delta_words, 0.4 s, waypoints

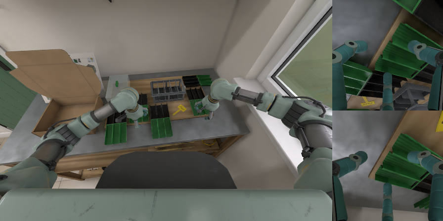R 238 619 438, -2 98 17, -14 -18 98, 75, tips 0 -46 147, 39 23 147, -39 23 147. L -167 619 383, -2 98 17, -92 -9 37, 75, tips 0 46 147, 39 -23 147, -39 -23 147. Base. Head 0 54. Camera 679, 0 81 58, 100 0 0

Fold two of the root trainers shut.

R left 1 down 27 away 2 close 21t500512500i489494500m511494500 L down 27 away 1 tipaway 0 close 21t500488500i490506500m510506500 B500500500 E500500
